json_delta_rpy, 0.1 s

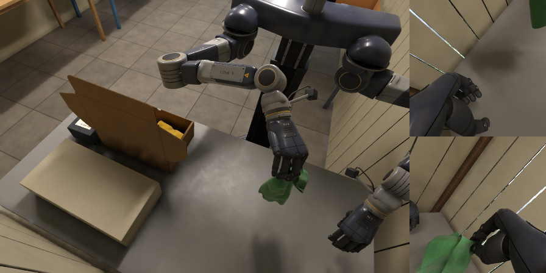R 530 84 1137, 35 24 -91, 74 52 42, 0, tips 14 40 124, 22 50 126, 7 52 127, -13 48 122, -27 49 110. L 521 312 906, -1 0 -100, -94 34 0, 40, tips 15 -19 124, 21 -74 125, 4 -74 125, -12 -75 122, -27 -77 109. Base. Camera 858 -24 1642, -55 -21 -81, -40 92 4

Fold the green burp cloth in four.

{"left": {"position": {"x": -2.3, "y": -4.1, "z": 3.9}, "rotation": {"roll": -1.9, "pitch": -2.9, "yaw": -1.5}}}
